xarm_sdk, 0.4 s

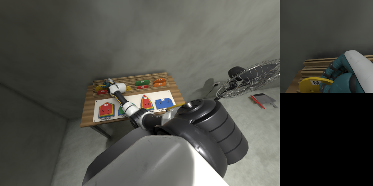R 669 -108 81, 47 67 -57, 84 -53 6, 0, tips 15 38 124, 20 52 125, 4 53 125, -13 53 122, -28 54 110. Base. Head -37 55. Camera 52 -46 727, 46 -35 -82, -60 -80 0
arm.set_servo_cartesian([668.8, -107.7, 80.5, 174.1, -55.0, 62.4])
arm.set_gripper_position(0)
arm.move_thumb(15.2, 38.1, 123.6)
arm.move_index(20.4, 52.3, 124.7)
arm.move_middle(4.2, 52.7, 125.0)
arm.move_ring(-12.7, 52.7, 122.3)
arm.move_little(-28.2, 53.6, 109.6)
base.move(0.0, 0.0, 0.0)
head.move(-36.9, 54.6)

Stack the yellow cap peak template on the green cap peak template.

arm.set_servo_cartesian([667.8, -109.5, 99.3, 165.9, -53.7, 73.0])
arm.move_thumb(21.1, 77.9, 99.8)
arm.move_index(19.1, 31.4, 113.6)
arm.move_middle(5.1, 40.7, 119.0)
arm.move_ring(-11.7, 44.8, 118.4)
arm.move_little(-26.3, 49.8, 108.8)
